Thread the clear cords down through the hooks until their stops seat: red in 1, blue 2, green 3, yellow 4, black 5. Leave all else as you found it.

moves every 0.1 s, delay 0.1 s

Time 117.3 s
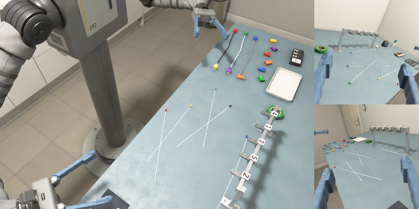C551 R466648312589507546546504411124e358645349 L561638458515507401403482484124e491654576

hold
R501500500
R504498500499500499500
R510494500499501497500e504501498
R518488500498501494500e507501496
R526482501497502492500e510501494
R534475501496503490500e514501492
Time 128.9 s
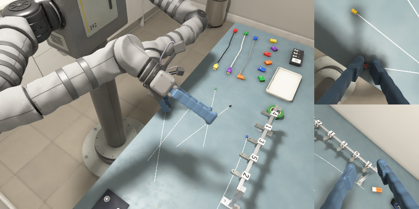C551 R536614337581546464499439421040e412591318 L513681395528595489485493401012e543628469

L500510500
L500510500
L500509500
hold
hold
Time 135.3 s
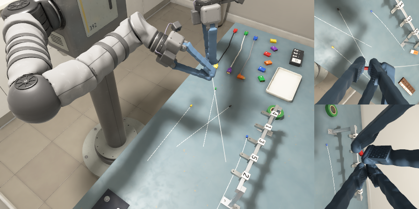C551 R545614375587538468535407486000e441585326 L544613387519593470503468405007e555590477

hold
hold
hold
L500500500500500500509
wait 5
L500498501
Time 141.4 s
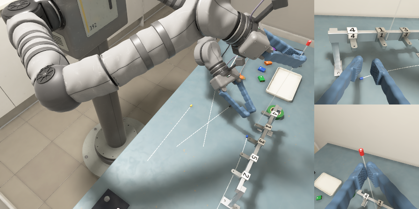C551 R586584355591542496496500400000e452584333 L583656369554544428420500440016e552632499

R500505500
R500507500
R500507500
R500507499
R500508499
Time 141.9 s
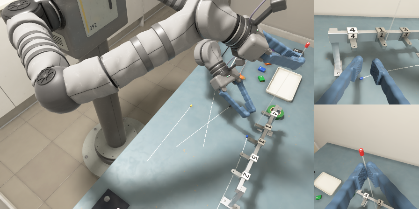C551 R586585355591542496496500400000e452585332 L583656369554544428420500440016e552632499

R500509499
R500510500
R500510500
R500510500
R500507500
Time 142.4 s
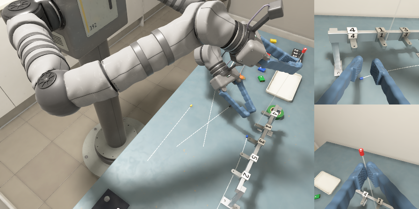C551 R586589355591542496496500400000e452587332 L583656369554544428420500440016e552632499

hold
hold
hold
R497518502499500499500 L501503503502498504496
R494535505498500498500 L503506507505495507500
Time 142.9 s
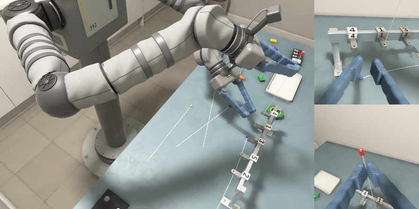C551 R586591355591542496496500400000e452588332 L583656369554544428420500440016e552632499

R490548508497500496500 L505509511508493511500
R487548511495500494500 L506511514510491513500
R485546513494500493500 L507512516511490515500
R485543513493500492500 L506512516512490516500
R488539511494500492500 L507512516512490516500
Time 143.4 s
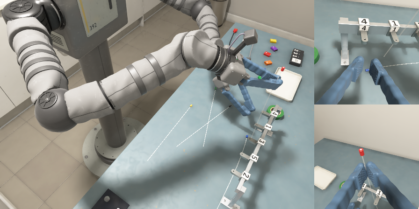C551 R582607358593537494496495400000e447600329 L585659374553558438427495432012e553629497

R492535508494500493500 L506512516512490516500
R497532503496500495500 L506512516512489516500
R502531499 L506512516512489517500
R505530496 L506511516512490516500
R506530495 L505511516511490516500
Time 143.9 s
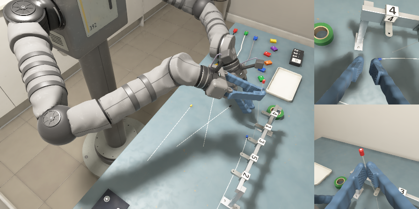C551 R579622361596528492495488401000e443614330 L588664380546578457439492421012e554624491

R506530494 L505509515510491514500
R506529494 L503508512508492512500
R507529493 L502505508506495507500
R507529493
R507529493 L500501501
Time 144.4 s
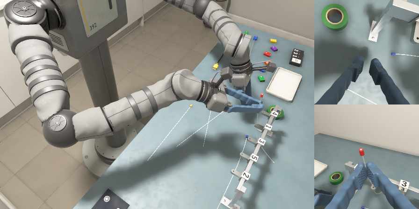C551 R582634359596528492495488401000e443620332 L590668386534590473450492413012e553620485

R506527494
R505523496
R504519497
R502512498
hold
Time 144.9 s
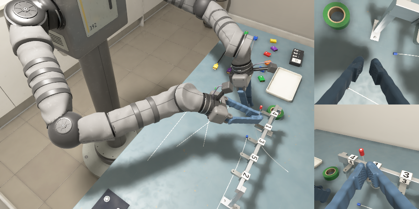C551 R584644356596528492495488401000e443626334 L590668386533591474451493413012e553619484

R500502500
hold
hold
hold
hold
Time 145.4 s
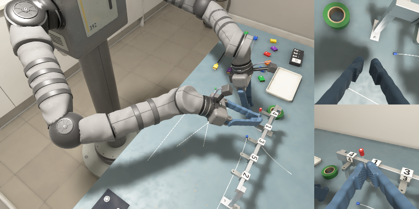C551 R585646356596528492495488401000e443627334 L590668386533591474451493413012e553619484

hold
hold
hold
hold
R500500500500500500528
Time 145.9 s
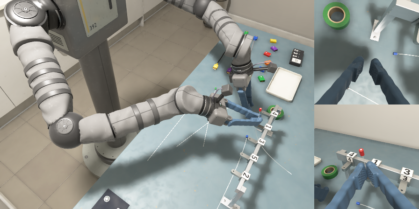C551 R585646356596528492495488401000e443627334 L590668386533591474451493413012e553619484

hold
hold
hold
hold
hold
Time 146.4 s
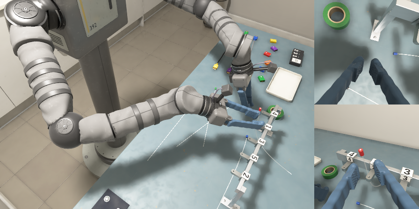C551 R585646356596528492495488401028e443627334 L590668386533591474451493413012e553619484

R500499500501500501500
R500496500502503506500
R500492500505506512500
R500488501507509519500
R499486501509512524500
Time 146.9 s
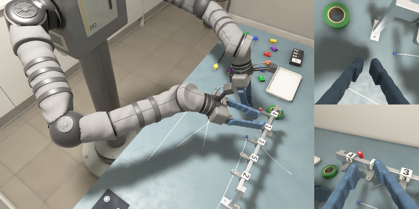C551 R585645356594533490493490401028e445623334 L590668386533591474451493413012e553619484

R498484501510513527500
R497484502510513528500
R496483502510513528500
R496484503510513528500
R497485503509512525500
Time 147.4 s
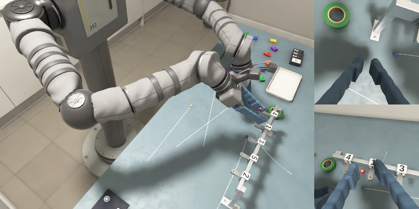C551 R584639356574564482477498403028e458605337 L590668386533591474451493413012e553619484

R497487503508510520500
R498492502505506513500
hold
R499499501
hold
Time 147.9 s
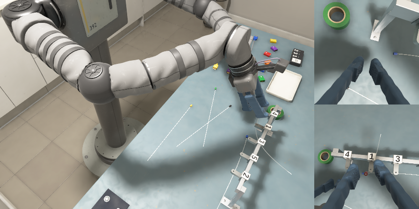C551 R583634357553583481466501406028e469593346 L590668386533591474451493413012e553619484

hold
R500500500500500500472
hold
hold
hold
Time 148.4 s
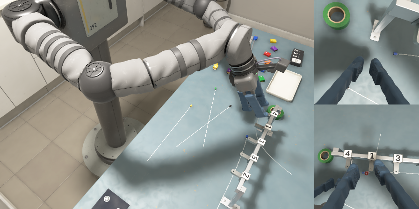C551 R583634357552583481466500406028e469593346 L590668386533591474451493413012e553619484

hold
hold
hold
hold
R501506499
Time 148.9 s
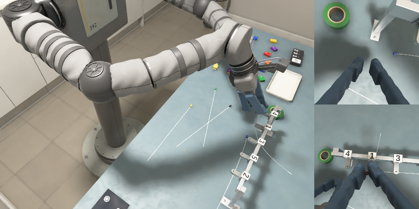C551 R583634357553583481466500406005e469593346 L590668386533591474451493413012e553619484

R502513498
R503521497
R504525497
R504526497499500500500
R504524497
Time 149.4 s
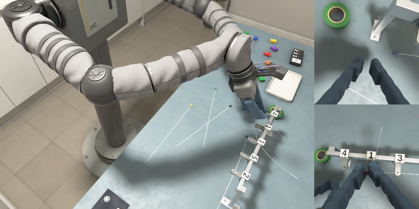C551 R584640356552583481466500406005e470596346 L590668386533591474451493413012e553619484

R503521497
R503517497
R502512497
R502509498
hold
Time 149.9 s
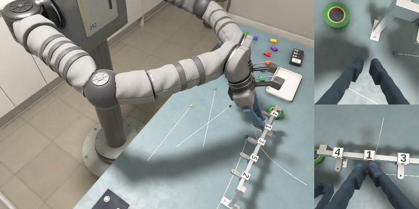C551 R585648355552583480466500406005e470600347 L590668386533591474451493413012e553619484

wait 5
R500500500500500500510
R500500500500500500508
hold
hold
hold
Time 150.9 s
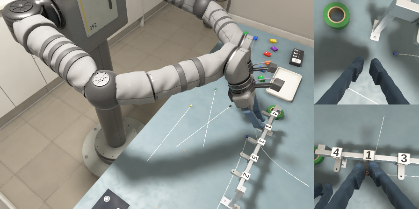C551 R585649355552583480466500406016e470601347 L590668386533591474451493413012e553619484

R500494499
R500486498
R499483495
R497487491
R496495490
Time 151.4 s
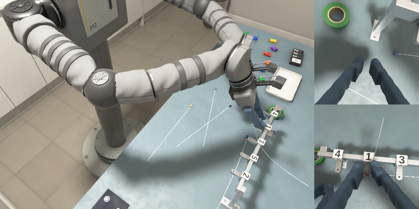C551 R585645354552583480466500406014e470599347 L590668386533591474451493413012e553619484

R498501493
R499505496
R501509499
R501508499
R500506500
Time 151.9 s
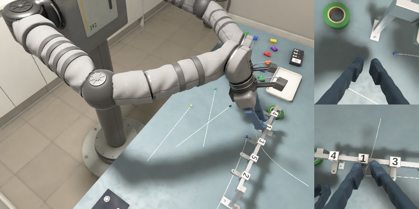C551 R584645352552583481466500406014e469599346 L590668386533591474451493413012e553619484

R498497501
R496487502
R493477505499498496500
R488471510498495490500
R487477510498494489500
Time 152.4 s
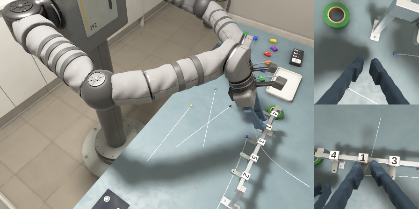C551 R584643352553582481466500406014e468598345 L590668386533591474451493413012e553619484

R491486507
hold
R500499502500499499500
hold
hold
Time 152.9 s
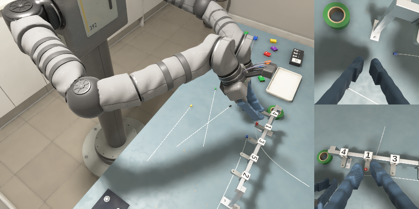C551 R581637355562576482471501404014e462599339 L590668386533591474451493413012e553619484

R492495497496498499526 L495501488500499500500
R483490495492496498500 L490502474500498500500
R472484491487493497500 L483506458499497499500
R466481490484491497500 L481511452499497499500
R464478489481490497500 L482517456499497499500
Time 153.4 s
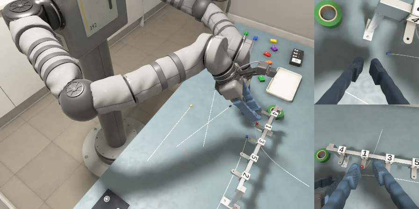C551 R576634353564574479475495403035e458598336 L587669379534591475453493412012e551619478

R463477489480490496500 L486520465499497499500
R463477489481490496500 L492517479
R462478489481490496500 L496510490
R462478489481490497500
R462478490480490497500
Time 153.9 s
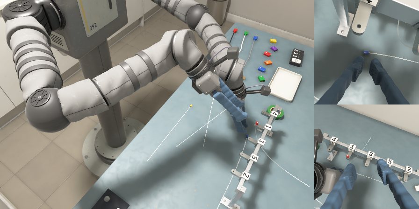C551 R561625349572563470487469406040e443596327 L582675366536590475456493411012e544620465

R463477490480490497500
R463477490481491496500
R467480490483492497500
R473484492486493497500
R483490495
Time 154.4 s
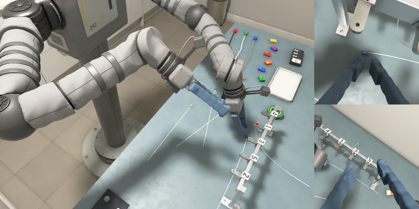C551 R546616345579550465497445417040e426594321 L582675366536590475456493411012e544620465

hold
R497498499499499500500
hold
hold
hold
